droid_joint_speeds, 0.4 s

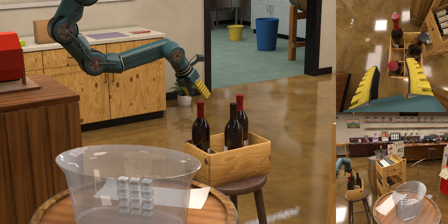R joints -86 -32 58 76 12 -69 158, 42 437 161, -16 56 -81, 96 29 1, 66. Torso joints 555. Base. Camera 1910 -641 723, -86 43 -28, 46 89 -3

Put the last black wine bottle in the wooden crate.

[0.03, -0.15, 0.22, 0.27, 0.00, -0.33, 0.04, 0.29, 0.000, 0.000, 0.000, 0.000]
